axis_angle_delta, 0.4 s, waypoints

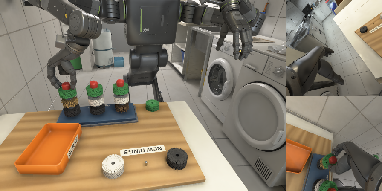R 455 -411 163, 0 0 -100, -39 -92 0, 41, tips 15 19 125, 24 74 125, 6 75 125, -10 40 66, -21 39 60. L 481 184 259, 0 0 -100, -100 0 0, 96, tips 15 12 123, 21 -106 124, 4 -106 125, -13 -107 122, -28 -104 102. Base. Camera 1025 -252 421, -85 18 -49, 20 98 1

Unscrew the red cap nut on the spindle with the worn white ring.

right position: -0.2 0.1 0.3; rotation: 0.53 -0.82 -0.24 0.1; gripper: 3.4; thumb: 0.0 0.5 0.0; index: 0.0 -0.4 0.0; middle: 0.0 -0.4 0.0; ring: 0.0 -0.1 0.0; little: 0.0 0.0 -0.1
left position: 0.0 0.0 0.0
